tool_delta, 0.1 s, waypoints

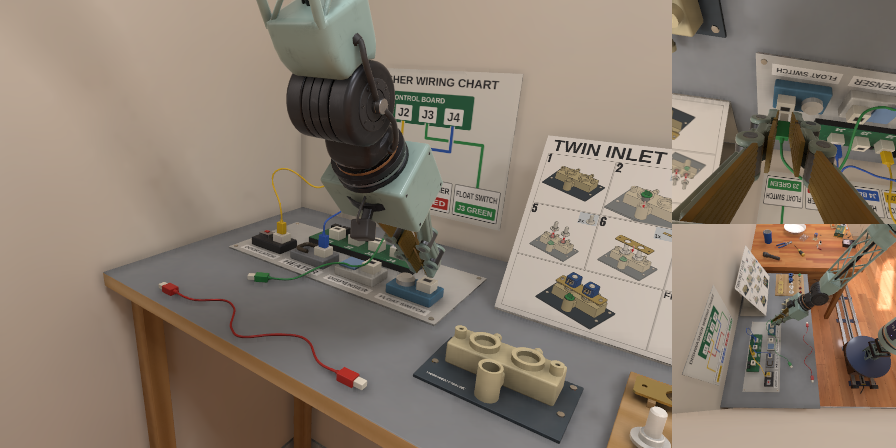R 144 295 685, 41 75 52, -79 0 61, 15. Base. Camera 379, 1 33 94, 100 -3 0

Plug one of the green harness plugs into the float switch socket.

R507500507500500498485 B500499500
